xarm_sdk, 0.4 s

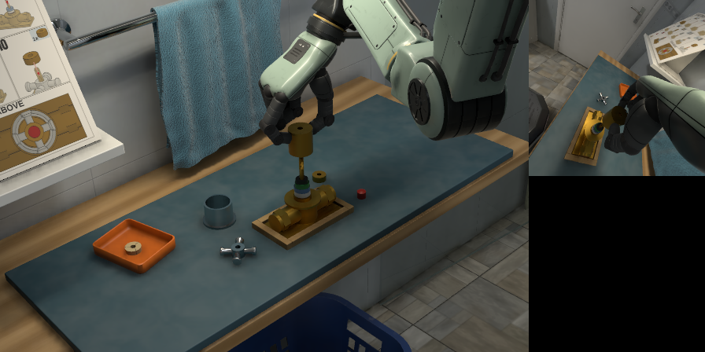R 450 -201 175, 0 -1 -100, 49 87 -1, 19, tips 22 29 129, 23 81 130, 8 54 76, -13 52 68. Camera -98 792 814, 45 -72 -53, -87 -50 -6
arm.set_servo_cartesian([449.6, -200.5, 174.8, -179.6, 0.0, 150.6])
arm.set_gripper_position(142)
arm.move_thumb(22.3, 29.4, 129.0)
arm.move_index(23.2, 81.5, 130.3)
arm.move_middle(8.0, 54.2, 75.9)
arm.move_ring(-13.4, 52.1, 67.5)

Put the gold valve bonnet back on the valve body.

arm.set_servo_cartesian([449.8, -198.6, 142.8, -179.9, 0.0, 167.1])
arm.set_gripper_position(27)
arm.move_thumb(23.1, 39.5, 125.5)
arm.move_index(25.0, 70.2, 126.0)
arm.move_middle(8.0, 53.8, 76.2)
arm.move_ring(-13.4, 52.2, 67.6)
